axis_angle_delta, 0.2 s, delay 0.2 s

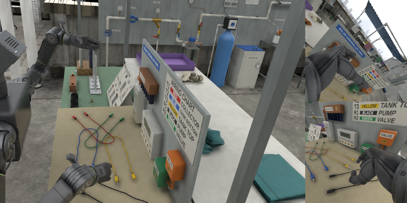R 395 -220 193, -11 62 -78, 95 29 9, 14, tips 14 20 91, 14 58 91, 6 36 62, -8 33 56, -18 33 50. L 396 305 531, 48 -88 0, -87 -47 16, 81, tips 13 10 103, 18 -89 104, 3 -89 105, -11 -90 102, -24 -88 86. Base. Camera 349 -952 879, 26 85 -46, 96 -25 10

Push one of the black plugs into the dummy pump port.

right position: -2.7 5.1 -11.7; rotation: -0.61 0.19 0.77 19.9; gripper: 1.5; thumb: 0.0 0.0 0.0; index: 0.0 0.0 0.1; middle: 0.0 0.0 0.0; ring: 0.0 0.0 0.1; little: -0.1 0.0 0.0
left position: 0.0 0.0 0.0; rotation: -0.71 -0.65 -0.26 0.1
base: 0.0 0.0 0.0
